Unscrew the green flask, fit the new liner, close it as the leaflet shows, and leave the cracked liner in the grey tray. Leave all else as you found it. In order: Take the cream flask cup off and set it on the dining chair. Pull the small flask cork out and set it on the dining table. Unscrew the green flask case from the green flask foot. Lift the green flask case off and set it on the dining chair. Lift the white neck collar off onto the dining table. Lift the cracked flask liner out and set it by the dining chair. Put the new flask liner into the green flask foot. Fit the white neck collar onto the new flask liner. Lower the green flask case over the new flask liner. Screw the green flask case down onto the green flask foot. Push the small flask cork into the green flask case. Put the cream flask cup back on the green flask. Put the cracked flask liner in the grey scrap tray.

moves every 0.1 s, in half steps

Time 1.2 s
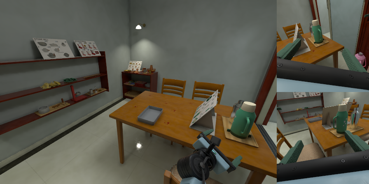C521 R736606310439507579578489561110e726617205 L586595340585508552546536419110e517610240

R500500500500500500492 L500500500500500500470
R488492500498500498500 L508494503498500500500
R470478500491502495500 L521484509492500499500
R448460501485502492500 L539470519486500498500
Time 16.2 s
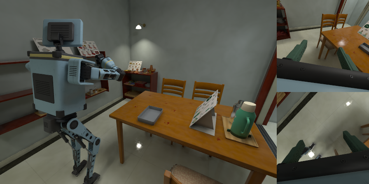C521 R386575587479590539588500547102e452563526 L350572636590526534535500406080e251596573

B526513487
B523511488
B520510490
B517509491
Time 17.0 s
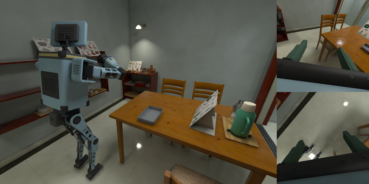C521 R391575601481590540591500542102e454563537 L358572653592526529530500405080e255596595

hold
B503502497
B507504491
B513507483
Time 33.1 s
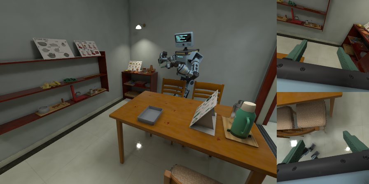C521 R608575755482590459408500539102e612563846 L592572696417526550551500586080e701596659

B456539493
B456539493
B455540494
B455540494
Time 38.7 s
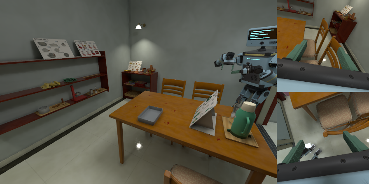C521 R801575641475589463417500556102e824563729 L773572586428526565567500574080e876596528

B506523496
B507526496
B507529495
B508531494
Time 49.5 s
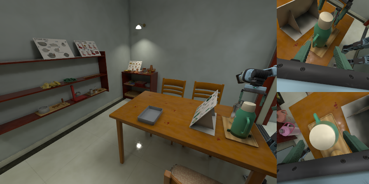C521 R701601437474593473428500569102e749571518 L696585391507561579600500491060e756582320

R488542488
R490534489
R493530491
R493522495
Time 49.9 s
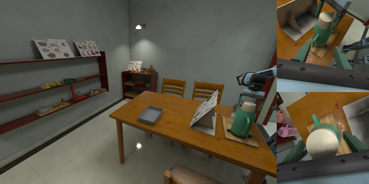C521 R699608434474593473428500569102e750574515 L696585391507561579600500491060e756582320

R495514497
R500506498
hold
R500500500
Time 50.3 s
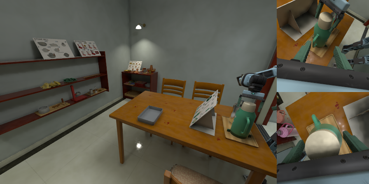C521 R698609434474593473428500569102e750575515 L696585391507561579600500491060e756582320

R500500500500500500460
R500500500500500500460
R500500500500500500460
R500500500500500500469
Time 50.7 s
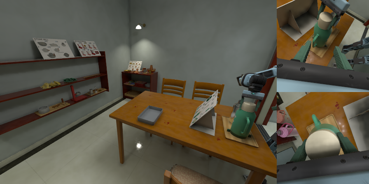C521 R698609434474593473428500569072e750575515 L696585391507561579600500491060e756582320

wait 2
R498496500
R500476500
R500450500
R500422500
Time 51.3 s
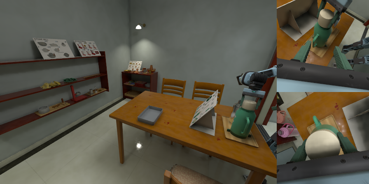C521 R698604434474593473428500569072e749572515 L696584391507561579600500491060e756582320

R502406502502502500500
R505406509500506500500
R510424525500508500500
R522464554500510498500
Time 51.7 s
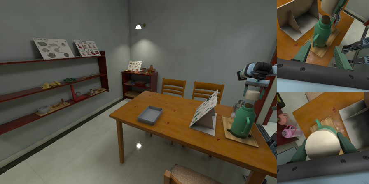C521 R699585437473593474431500572072e746563515 L696585391507561579600500491060e756582320

R533498580500510500500e524520569 L500500502
R538522596500510500500
R540526599500510498500
R542528597502510498500
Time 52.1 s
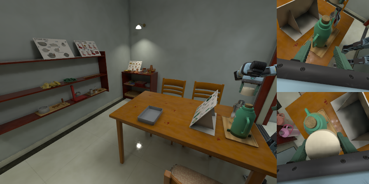C521 R707587456471593476437500577072e754568533 L696585391507561579600500491060e756582320

R542528597502510500500
R542528599500510500500
R540528597500510498500
R540528597502510498500
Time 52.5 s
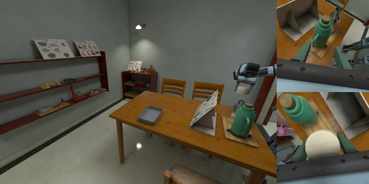C521 R716593478469593478443500582072e768572552 L696585391507561579600500491060e756582320

R540528599500510500500
R542528597500510500500
R542528597500510500500
R540526597500510500500
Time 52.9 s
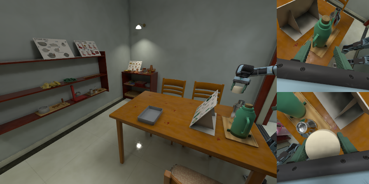C521 R726599500467593481449500586072e789571568 L696585391507561579600500491060e756582320

R542526599500510500500
R542526597502510498500
R540528597502510500500
R537532592500510500500
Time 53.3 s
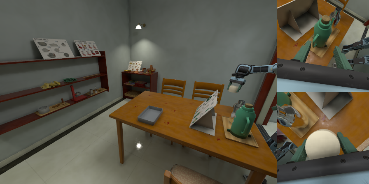C521 R735605521466593484456500590072e813561579 L696585391507561579600500491060e756582320

R534534586500510500500
R531546574500510500500
R525558563500510500500
R519572546500508500500
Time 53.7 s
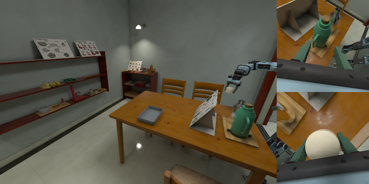C521 R742616538465593486463500593072e828550581 L696585391507561579600500491060e756582320

R513582533500508500500
R507594519500508500500
R503604508500508500500
R500608502502508500500
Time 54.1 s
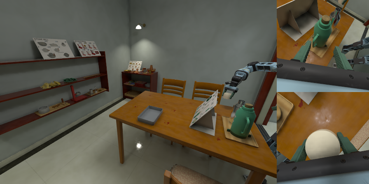C521 R744636543465593488469500595072e827555580 L696585391507561579600500491060e756582320

R498606500502506500500
R500596500500506500500
R500580500500506502500e484542488
R500556500500504502500
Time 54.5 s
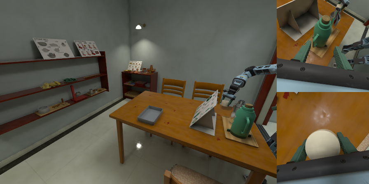C521 R744658543464593490473500596072e823567578 L696585391507561579600500491060e756582320

R498532500
R502518500
hold
hold
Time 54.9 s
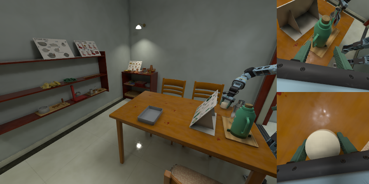C521 R743662543464593490474500596072e822570577 L696585391507561579600500491060e756582320

R500504500
R500512500
R500520500
R500522500
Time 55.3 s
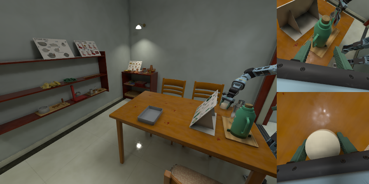C521 R743665543464593490474500596072e822571576 L696585391507561579600500491060e756582320

R500518500
R500512500500502500521
R500506500
hold
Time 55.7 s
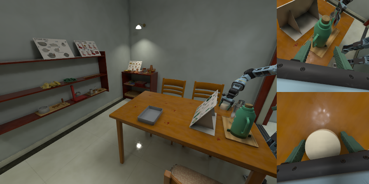C521 R744667543464593490474500597093e821573576 L696585391507561579600500491060e756582320

hold
R500496500500500500509
R508478501
R517456506
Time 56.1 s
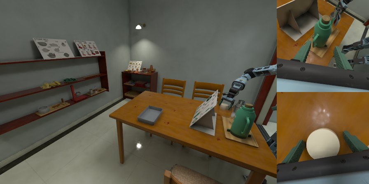C521 R745664543464593490475500597102e822572576 L696585391507561579600500491060e756582320

R527430508500498500500
R531408506500498500470
R520398499500494500500
R504402487500490500500
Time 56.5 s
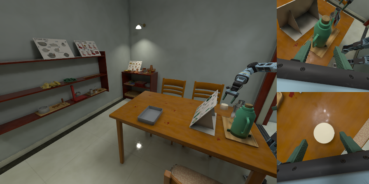C521 R750644544464593490471500596078e828556580 L696585391507561579600500491060e756582320

R487416461500488500500
R472432433498488500500
R464444416498486500500
R461448409500486500500
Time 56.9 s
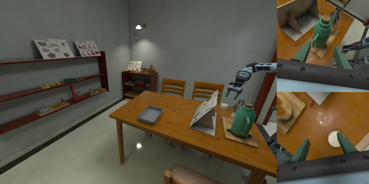C521 R744629529465592485462500593072e825557580 L696585391507561579600500491060e756582320

R459448407500488502500
R459448407498488502500e424556478
R461450407498486500500
R461450407500486500500
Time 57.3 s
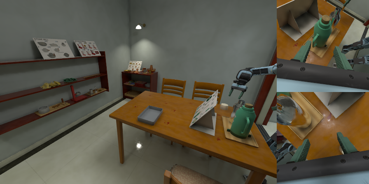C521 R735618508466592481453500588072e809570575 L696585391507561579600500491060e756582320

R459448407500488502500
R461450409498488502500
R461450409498488500500
R461450407498488500500
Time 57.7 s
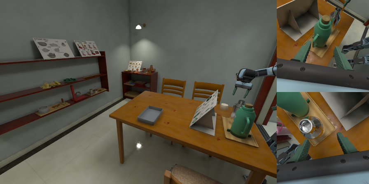C521 R726606488467592478445500584072e787578564 L696585391507561579600500491060e756582320

R461450407500486500500
R461450409500486502500
R461448407498488502500
R463450406498488500500
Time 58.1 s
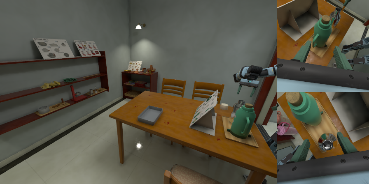C521 R717595467469591474437500578072e767577547 L696585391507561579600500491060e756582320

R461450407498488500500
R461450409498488502500
R461458411498488502500
R462472418498488502500
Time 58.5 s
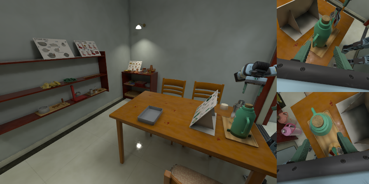C521 R708586447471591471430500571072e753570529 L696585391507561579600500491060e756582320

R470506442
R477534465
R488530486
R496510499
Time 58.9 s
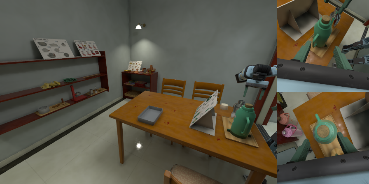C521 R704590440471591470429500570072e750571521 L696585391507561579600500491060e756582320

hold
hold
R495512495
R491528491
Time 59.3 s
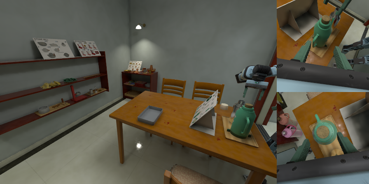C521 R704592440470591470429500570072e750571521 L696585391507561579600500491060e756582320

R486542488
R484546486
R486542486
R488534488
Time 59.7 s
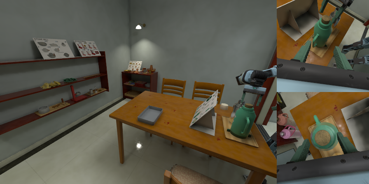C521 R701601437471591470429500570072e751575519 L696585391507561579600500491060e756582320

R493522493
R495514497
hold
hold
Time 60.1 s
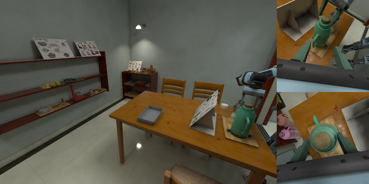C521 R700604436470591470429500570072e751576517 L696585391507561579600500491060e756582320

R500500500500500500460
R500500500500500500460
R500500500500500500460
R500500500500500500463
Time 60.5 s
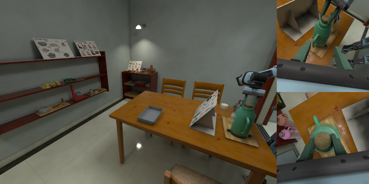C521 R700604436470591470429500570041e751576517 L696585391507561579600500491060e756582320

hold
hold
R500496500
R500476500
R501452504
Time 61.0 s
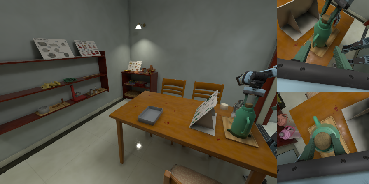C521 R700602436470591470429500570041e751575517 L696585391507561579600500491060e756582320

R508444525
R517450552502502500500
R524466582500506500500
R528484601500508500500
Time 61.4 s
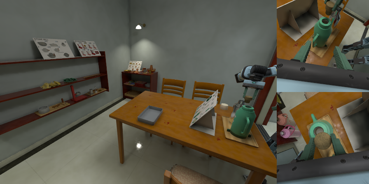C521 R703591446469591471430499572041e752571526 L696585391507561579600500491060e756582320

R531492609500508500500
R533492608500506498500
R533492606502506498500
R531492607502506500500
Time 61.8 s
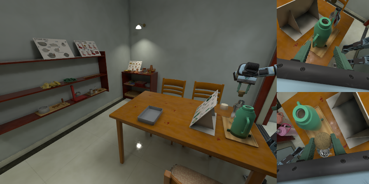C521 R710589470468591472434500575041e763571546 L696585391507561579600500491060e756582320

R531492609500508500500
R531492609500508498500
R531490609500506498500
R531492605500506500500
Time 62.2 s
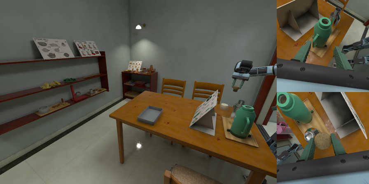C521 R717587494467591474438500579041e780569563 L696585391507561579600500491060e756582320

R531494607502508500500
R531494605502508500500
R529504593500506500500
R524520582500506500500
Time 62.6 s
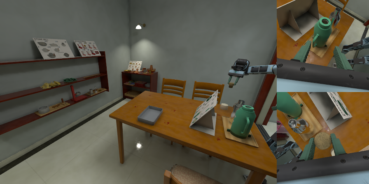C521 R724587517465591476443500582041e800563575 L696585391507561579600500491060e756582320

R517538566500506500500
R513556551500506500500
R509576533500506500500
R504590518500506500500
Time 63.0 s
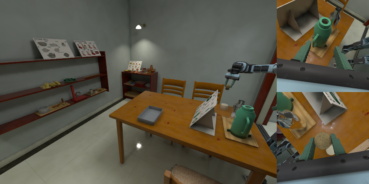C521 R727599528464591477446500584041e813561578 L696585391507561579600500491060e756582320

R501602508500506500500
R498610502500506500500
R500612500500506500500
R500612502502506500500
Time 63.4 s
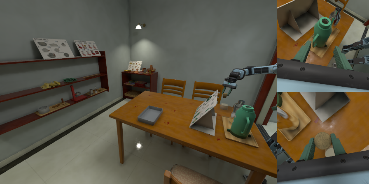C521 R727623529464591479450500587041e815567577 L696585391507561579600500491060e756582320

R498610502
R500610500500504500500
R500600500500506500500e496538484
R500584500
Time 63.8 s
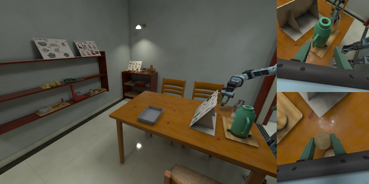C521 R727646529463591481453500588041e814577574 L696585391507561579600500491060e756582320

R500558500500504502500
R500536500
R500516502
hold
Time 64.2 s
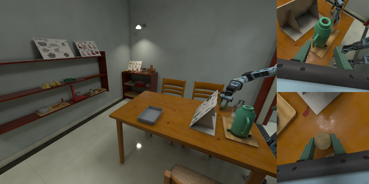C521 R727655530462591481455499589041e814581572 L696585391507561579600500491060e756582320

hold
hold
R500504498
R500512500
R500520500
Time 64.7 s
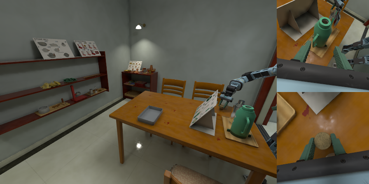C521 R727657530462591481455499589041e814581571 L696585391507561579600500491060e756582320

R500522500
R500520500
R500512500500500500522
R500506500
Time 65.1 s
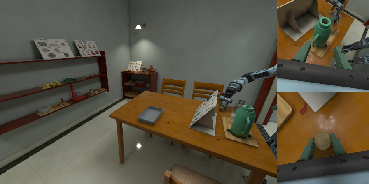C521 R727661530462591481455500589041e813583570 L696585391507561579600500491060e756582320

hold
hold
R500496500500500500509
R506478503
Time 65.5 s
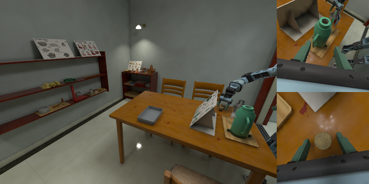C521 R727661529462591481455500589072e813583570 L696585391507561579600500491060e756582320

R515456508
R524432513
R526412513502498498518
R517396508503498495500
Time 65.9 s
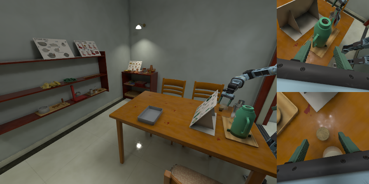C521 R731647532463591482454499589086e818574575 L696585391507561579600500491060e756582320

R506392501503498492500
R502392500503496492500
R502394498503496492500
R499400492503498492500
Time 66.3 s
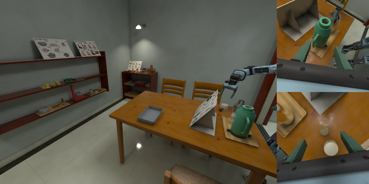C521 R732623532468593483453499588090e818564578 L696585391507561579600500491060e756582320

R496406484505498493500
R489418467505496493500
R483430452503496492500e433514483
R477446435503498492500e414522474
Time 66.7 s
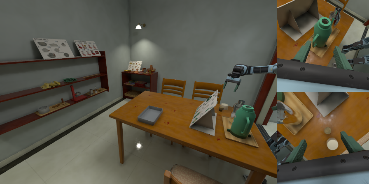C521 R730604525473595486451499587090e808565576 L696585391507561579600500491060e756582320

R473458421505498493500e399526460
R469466409505498493500
R467466406503498494500
R468472401503496492500e394496436
